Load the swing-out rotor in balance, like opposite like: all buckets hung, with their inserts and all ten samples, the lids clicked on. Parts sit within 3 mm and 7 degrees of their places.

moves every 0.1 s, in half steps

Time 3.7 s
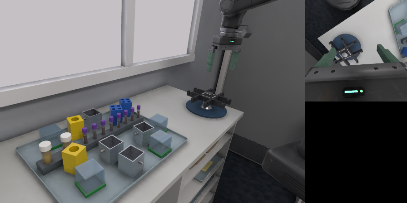C525 R573547444500600500409500459110e625442383

R502500500
B500505500
B499516500
B498531500
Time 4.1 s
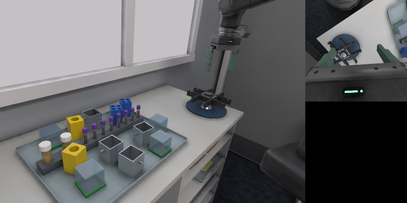C525 R570547443500600500409500459110e622442382

B497545499
B497554499
B497556499
R500498498 B497554499
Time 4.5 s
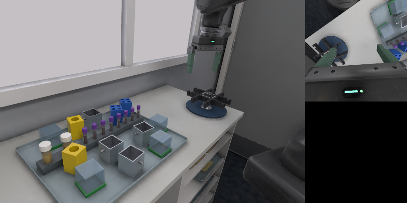C525 R549547432500600500409500459110e603442372

B498547499
B498536500
B499521500
hold
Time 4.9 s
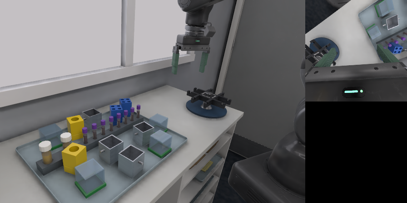C525 R536547425500600500409500459110e589442364

hold
hold
hold
hold
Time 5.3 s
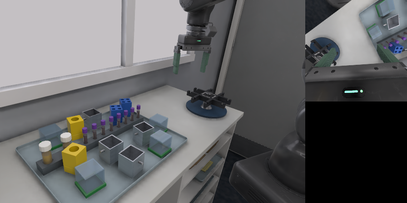C525 R537547426500600500409500459110e589442365

hold
hold
R493504489500498500460
R483512474500496500460
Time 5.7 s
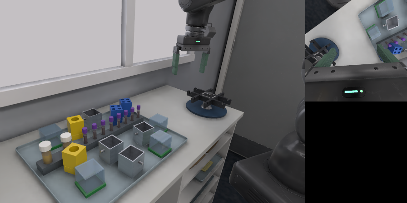C525 R536548424500600500409500458110e589442365

R470522456500494500460
R460528440500490500500
R451534429500486500468
R446538420500482502500
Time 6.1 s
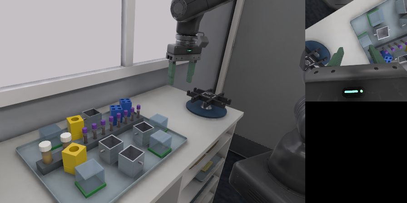C525 R526554411501600500413501450068e585442363

R444540418500478502500
R444540418500476500500
R442540420500474500500
R444540420498472502500
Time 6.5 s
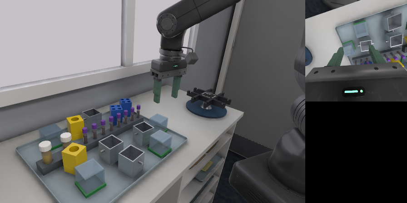C525 R513563393501600501424501435068e576444360

R444540420498474502500
R444542420500476502500
R444542420500478502500
R444540420498480502500
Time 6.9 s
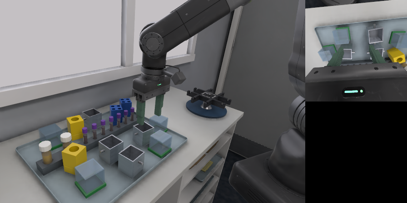C525 R501573376500600501436501423068e565448355

R449538427498484502500
R456536438500488500500
R468528455500492500500
R480518471498494502500
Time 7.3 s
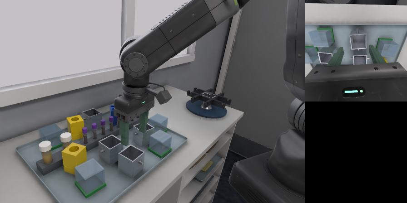C525 R492580363501600501443501418068e554453349

R492508487
hold
R502500500500500500500
R502498500
R502500500
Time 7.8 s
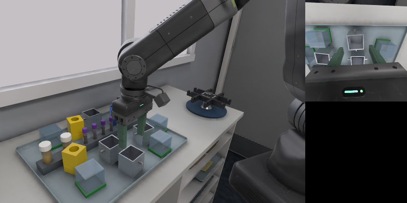C525 R491581362500600500444500417068e553454348

R504512501500502500500
R504526503
R504538503
R504544501
